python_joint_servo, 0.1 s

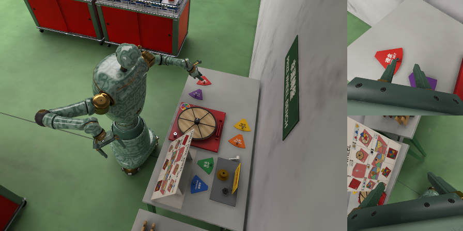R joints 82 125 -52 143 124 -76 -91, 321 -421 282, 54 2 -84, -57 -73 -38, 110. L joints -12 47 31 130 60 -104 -103, 406 529 109, 53 41 -75, 61 -79 0, 44. Torso joints 275. Base. Camera 912 -800 1501, -29 51 -81, 86 52 2
right.servo_j([1.434, 2.187, -0.911, 2.502, 2.161, -1.330, -1.594])
right.gripper.move(0.110)
left.servo_j([-0.207, 0.813, 0.535, 2.268, 1.050, -1.815, -1.799])
left.gripper.move(0.044)
torso.move(0.275)
base.move(0.000, 0.000, 0.000)

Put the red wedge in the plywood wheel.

right.servo_j([1.433, 2.187, -0.912, 2.502, 2.159, -1.329, -1.593])
left.servo_j([-0.191, 0.781, 0.479, 2.232, 0.962, -1.866, -1.675])
